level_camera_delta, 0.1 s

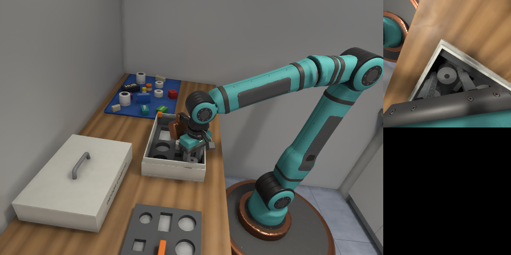R 71 580 650, 0 100 0, -74 0 -68, 49. Base. Camera 1442, 7 55 83, 99 -12 0

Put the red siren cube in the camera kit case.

R500498500500500500509
